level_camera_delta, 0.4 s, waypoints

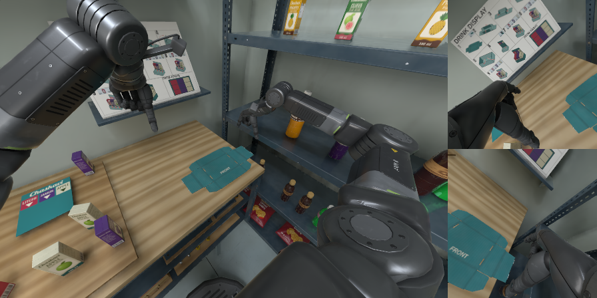R 112 385 570, 0 100 0, -63 0 78, 72, tips 15 -12 123, 16 105 124, 6 43 75, -10 40 66, -21 39 60. L -205 209 368, 0 100 0, 56 0 -83, 72, tips 15 12 123, 16 -105 124, 6 -43 75, -10 -40 67, -21 -39 61. Base. Head -34 40. Camera 549, 1 66 75, 100 -1 0

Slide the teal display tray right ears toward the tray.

R493575515510500488499t500500500i500500500m500500500r499500501l500500500 L538653514500494500499t500500500i500500500m500500501r500500500l500500499 B500500500
